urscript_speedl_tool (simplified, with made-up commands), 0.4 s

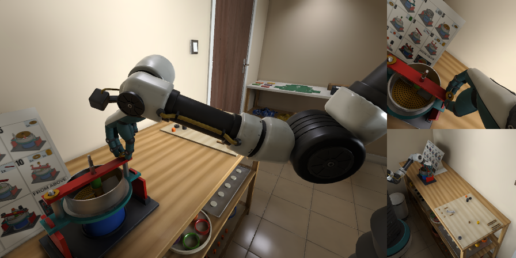R -174 252 402, -2 100 -2, -82 0 57, 16, tips 14 31 124, 23 62 125, 6 63 125, -10 43 56, -22 42 51. Base. Camera 425, 1 41 91, 100 -2 0

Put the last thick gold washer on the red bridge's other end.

speedl(in_tool([0.000, 0.001, 0.002, 0.00, 0.00, 0.00]), a=5)
rq_move(187)
set_thumb([-0.003, -0.034, 0.005])
set_index([0.003, 0.032, 0.005])
set_middle([-0.001, 0.019, 0.001])
set_ring([0.000, 0.000, 0.000])
set_little([0.000, 0.000, 0.000])
set_base([0.000, 0.000, 0.000])
